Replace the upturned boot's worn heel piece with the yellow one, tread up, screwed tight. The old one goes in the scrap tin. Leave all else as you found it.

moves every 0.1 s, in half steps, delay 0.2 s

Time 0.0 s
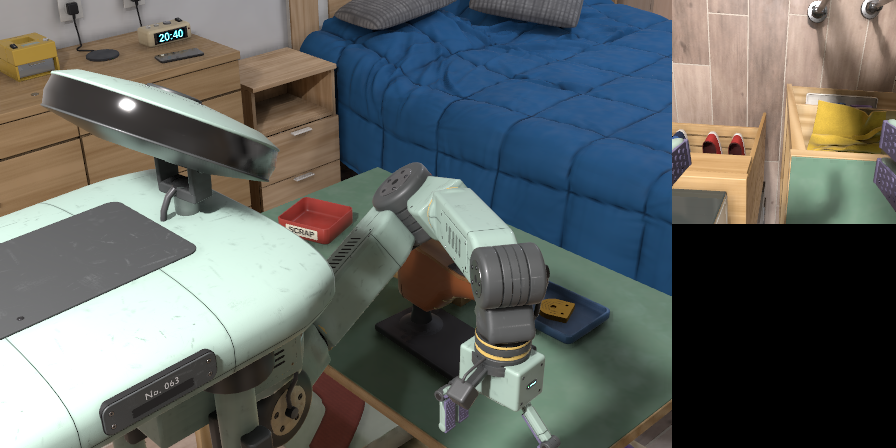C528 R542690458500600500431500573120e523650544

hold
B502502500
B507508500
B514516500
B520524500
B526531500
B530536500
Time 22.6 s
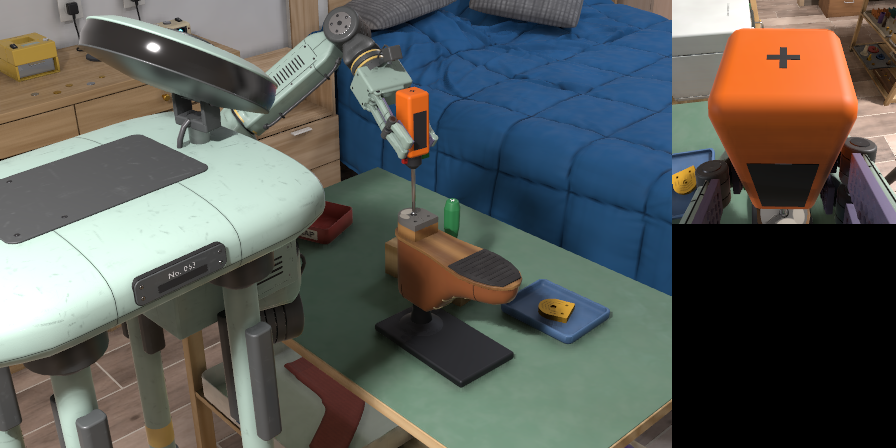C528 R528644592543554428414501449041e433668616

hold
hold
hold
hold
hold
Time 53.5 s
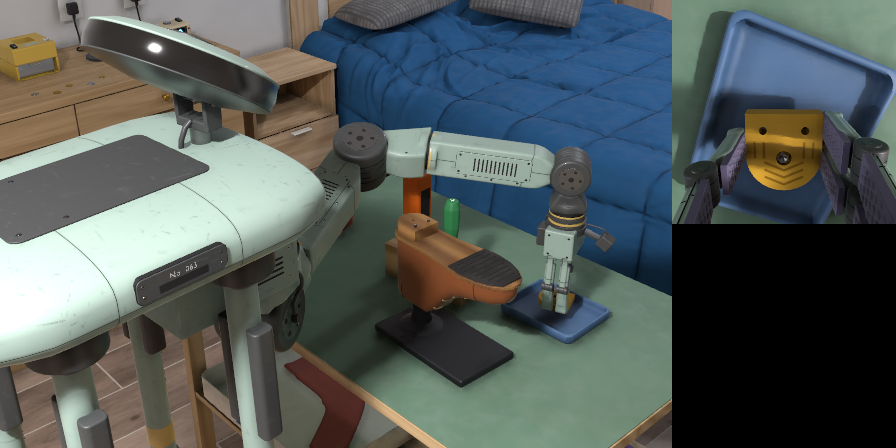C528 R594721597500600499451499413051e503657609

R446404500500518500500
R438408499501520502500
R432412499500520503500e449484510
R425416499498520501500e446492513
R420422500498518501500e441484509
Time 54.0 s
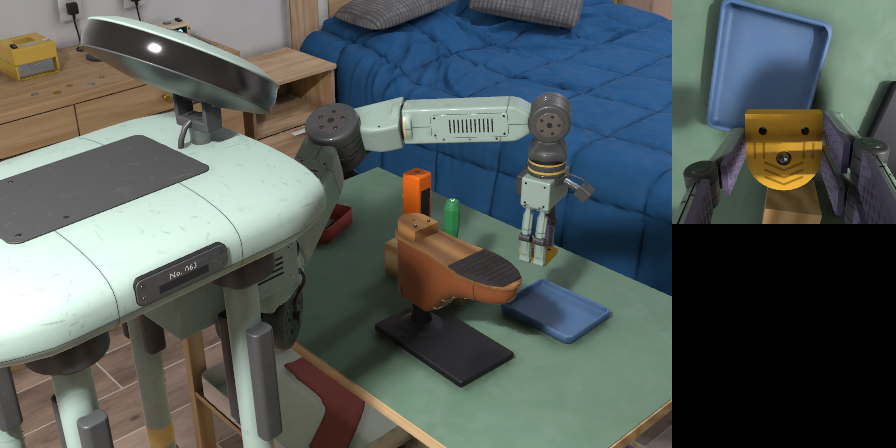C528 R580695597501600501438501421051e490649611

R416426498500518503500
R411430498500518503500
R408438497500516503500
R404446496500516503500
R397454493500516503500
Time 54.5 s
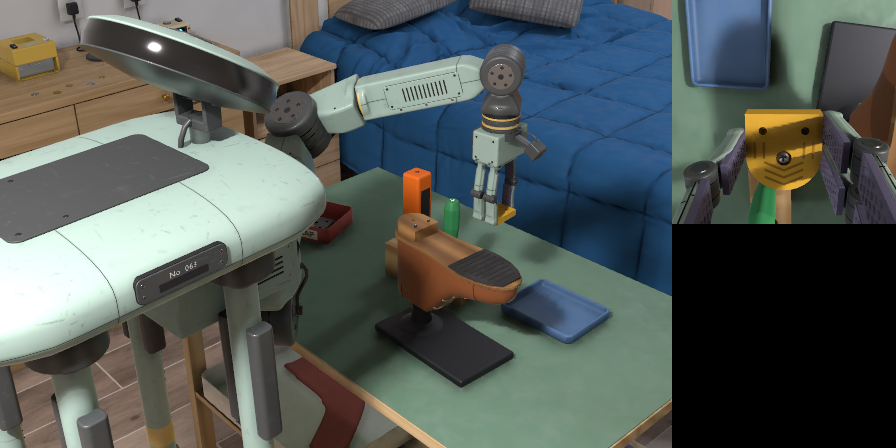C528 R559676597501600500426501432051e472644613

R391468493498512501500e407494493
R393482492498510501500e402500490
R410496491
R434504492
R465506495
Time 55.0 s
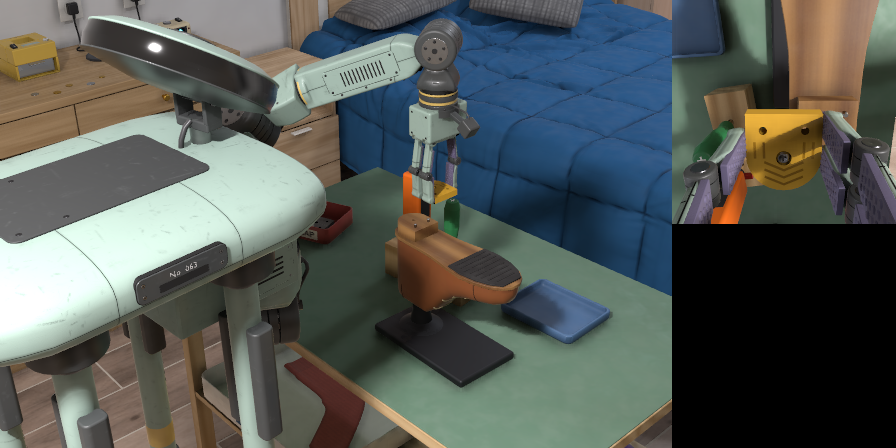C528 R532667595501600501419502441051e449644611

R487504497
hold
R500500500
hold
R502500499
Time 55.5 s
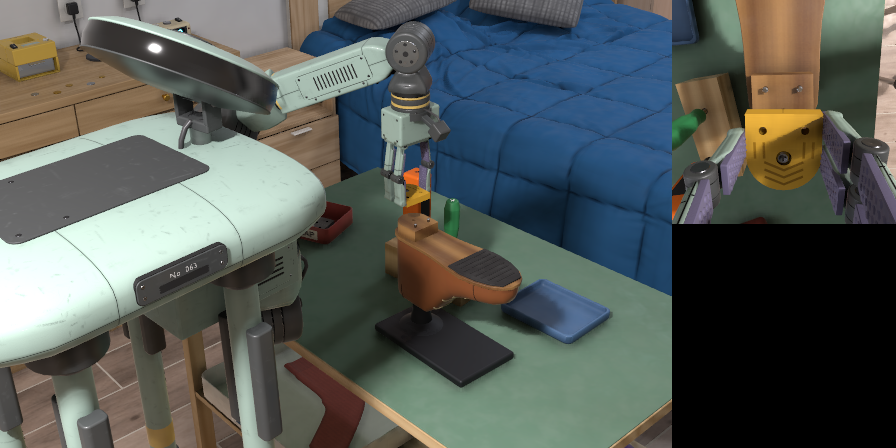C528 R526668594500600500419500441051e446645611

R510504490
R518512481500498500500
R516522482500496500500
R510530487500496500500
R503528495
R502522499
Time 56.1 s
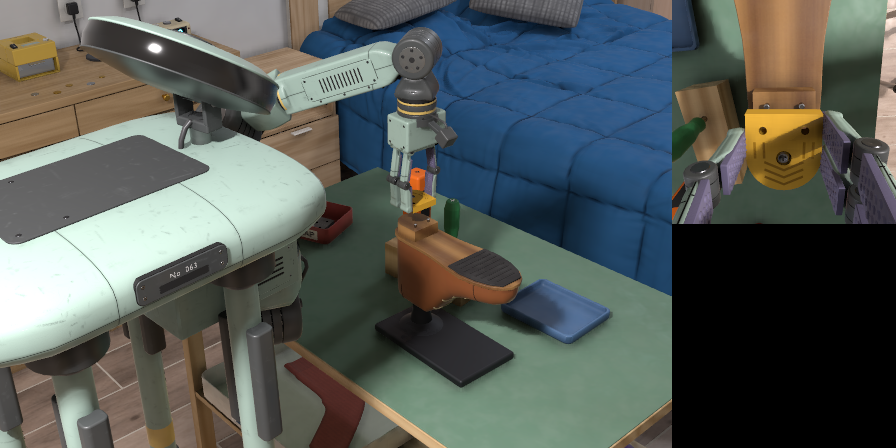C528 R528671591500600500420500440051e448645612

R500518500
R500516500
R500514500
R500514500
hold
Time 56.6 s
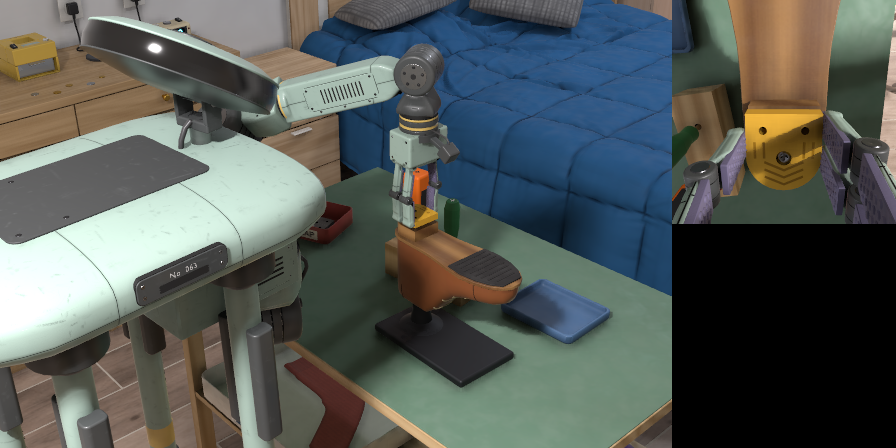C528 R529676591500600500420500440051e447647613

hold
hold
R500504500500500500513
hold
hold
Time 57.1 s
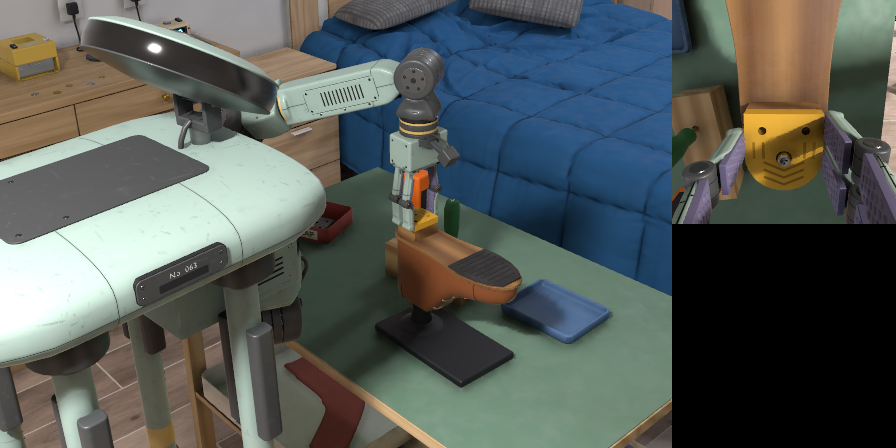C528 R529677591500600500420500440053e447648613

hold
R500496500
R500480500
R500458503
R494442515497500497500
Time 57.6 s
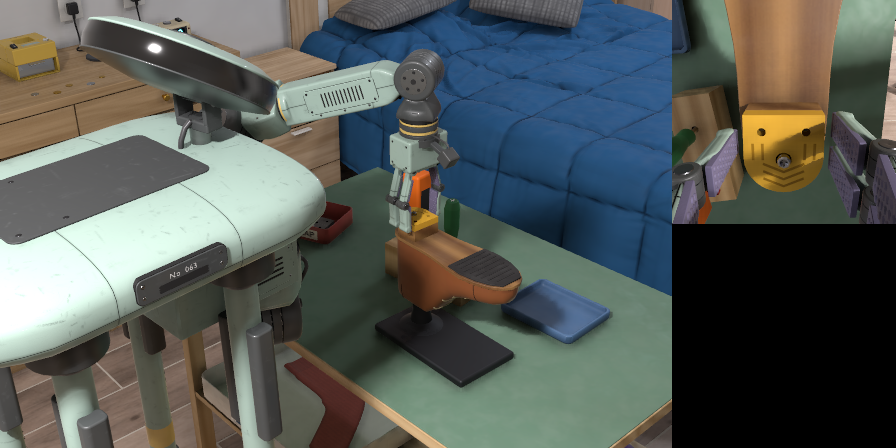C528 R529677591500600500420500440066e447647613

R490438532492498493500
R480446555484496487500
R473458571478496482500e461530506
R470474581472496479500e448528499
R472486580471496477500e449530498
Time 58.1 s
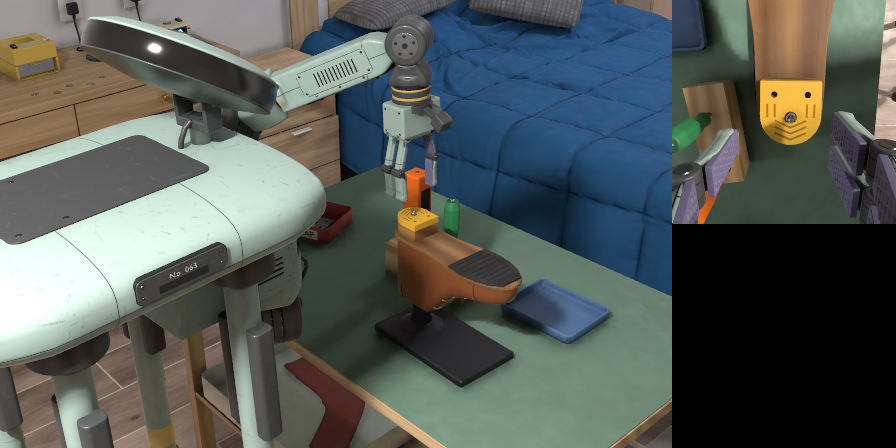C528 R526663599507599492421500438066e443649612

R475496580470494476500e457538501
R477504580473494476500e463536502
R480514580473494476500e467534501
R482522576473494476500e472532500
R485532577474492475500e479544506
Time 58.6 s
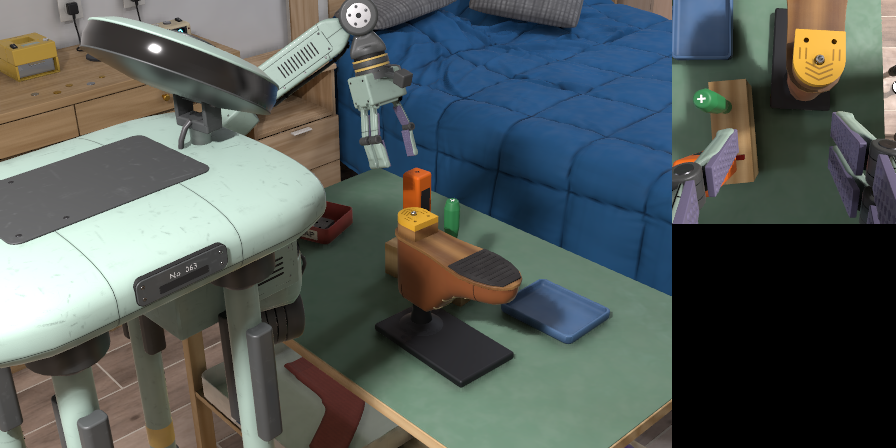C528 R519661620528590467424500435066e432658613

R490538573474492475500
R496546568474494475500
R501556561474494475500
R507570556475494476500
R512576550480494478500
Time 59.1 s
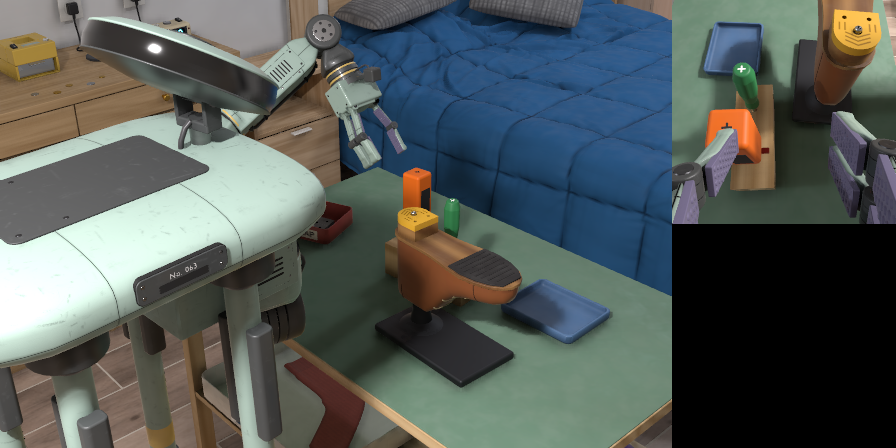C528 R517671639549571449428500431066e430674616

R514568540487496484500
R513554528495498494500
R507530515
R501512504
hold
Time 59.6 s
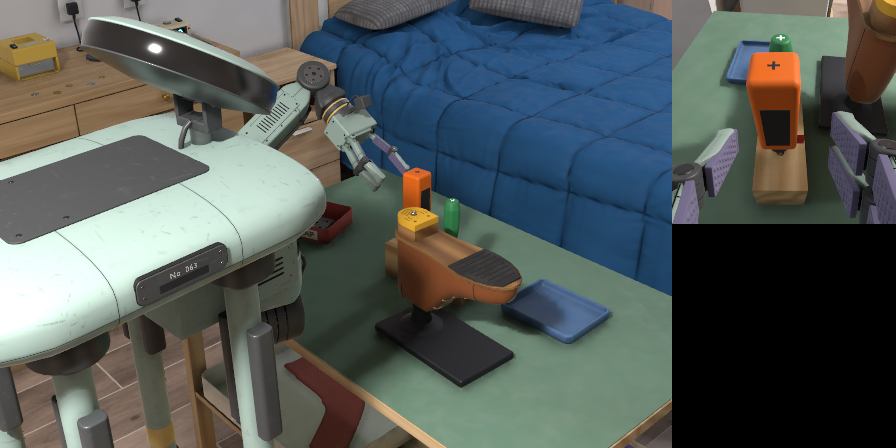C528 R520687650559556442430500429066e433688618

hold
R514512489500500500490
R530526476
R538534467e497522500
R536534465500502500500e495520497
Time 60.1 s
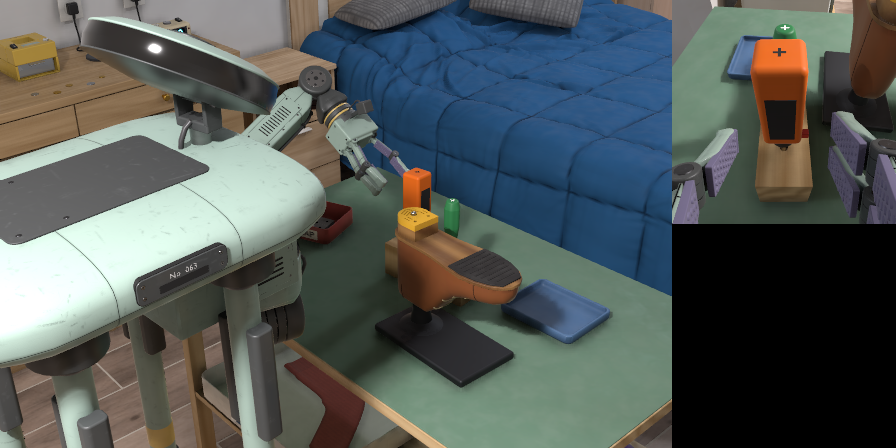C528 R521690648559556442430500429062e433690618

R534534465
R535532467
R532528469
R525524474
R514514486
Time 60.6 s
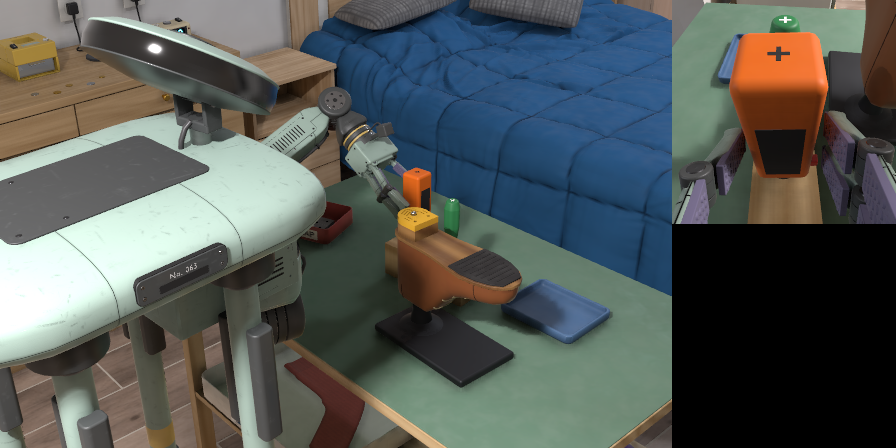C528 R531698639558556441429500429056e432696618

R506506495
hold
R500500500500500500460
R500500500500500500460
R500500500500500500460
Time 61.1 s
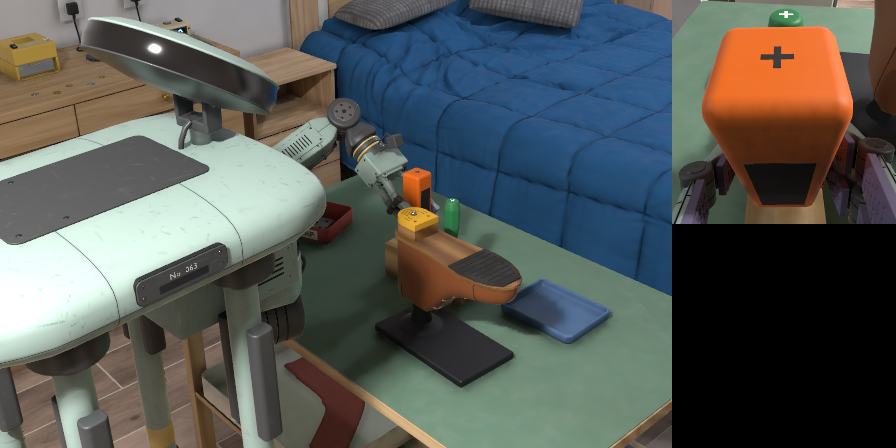C528 R533701637558556441429500429056e432697618

R500500500500500500460
R500500500500500500460
R500500500500500500490
R500500500500500500490
R500500500500500500490
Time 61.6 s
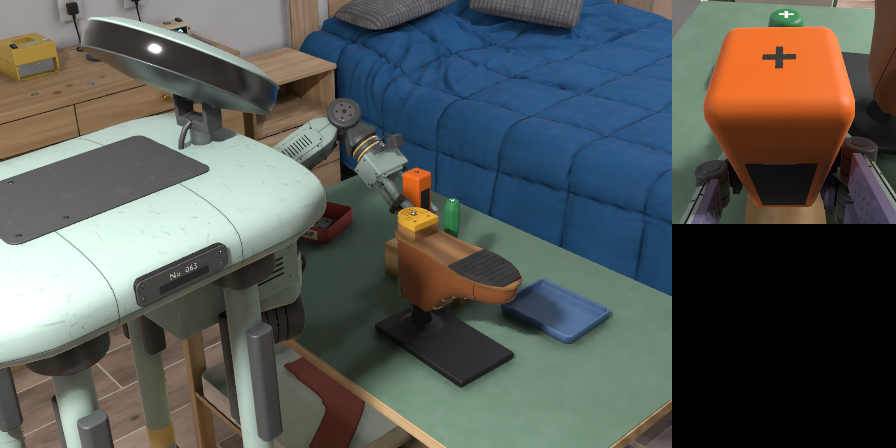C528 R533701637558556442429500429042e432697618

R500494500
R498472501
R500446503
R500422503
R498410501
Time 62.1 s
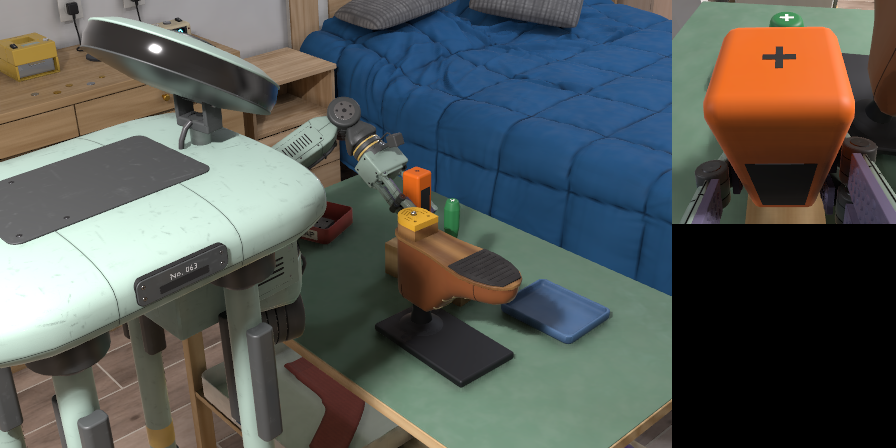C528 R533697637559556441429500429041e433694618

R497398497e510436502
R500394487
R501394473
R501398460
R500400446499498498500
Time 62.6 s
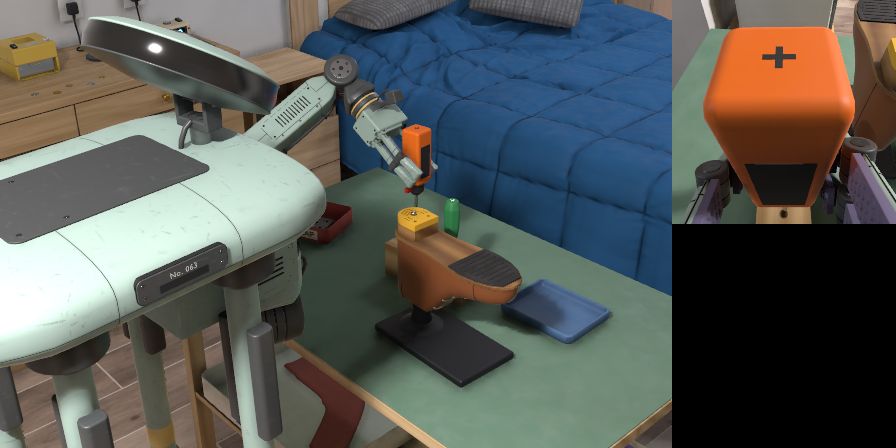C528 R533673635558557442429500429041e436679619

R500404436
R499412429e490454488
R500420423e487454484
R499432416e481462482
R498442406
